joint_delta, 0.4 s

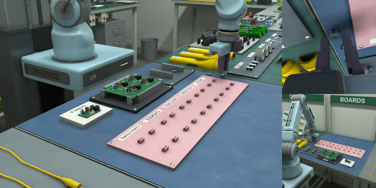R joints -23 44 -6 101 -3 41 11, 560 173 25, 0 0 -100, -15 -99 0, 21. Torso joints 491. Base. Camera 841 -764 319, -50 78 -38, 84 54 0

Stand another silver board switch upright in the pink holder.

R500504501499502496501500 B500500500
